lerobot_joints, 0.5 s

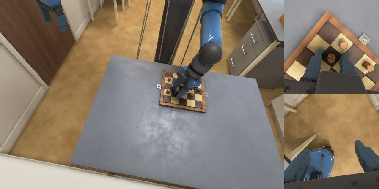R joints 19 7 109 0 -108 164, 471 -350 170, 14 -4 -99, -5 -100 4, 94. L joints 18 -15 105 15 -80 -56, 380 255 32, 24 -18 -95, -60 -80 0, 40. Torso joints 826. Base. Camera 780 282 580, -46 -23 -86, -54 84 6
{"right_j1.pos": 19.1, "right_j2.pos": 6.7, "right_j3.pos": 109.5, "right_j4.pos": 0.3, "right_j5.pos": -107.8, "right_j6.pos": 164.0, "right_grip.pos": 100, "left_j1.pos": 18.1, "left_j2.pos": -15.2, "left_j3.pos": 105.4, "left_j4.pos": 14.6, "left_j5.pos": -80.1, "left_j6.pos": -55.9, "left_grip.pos": 42, "t1.pos": 826.4, "forward.pos": 0.0, "left.pos": 0.0, "turn_left.pos": 0.0}

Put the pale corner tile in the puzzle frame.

{"right_j1.pos": 19.1, "right_j2.pos": 6.7, "right_j3.pos": 109.5, "right_j4.pos": 0.3, "right_j5.pos": -107.8, "right_j6.pos": 164.0, "right_grip.pos": 100, "left_j1.pos": 19.5, "left_j2.pos": -15.6, "left_j3.pos": 112.5, "left_j4.pos": 15.1, "left_j5.pos": -86.3, "left_j6.pos": -54.0, "left_grip.pos": 42, "t1.pos": 826.4, "forward.pos": -0.1, "left.pos": -0.1, "turn_left.pos": 0.0}
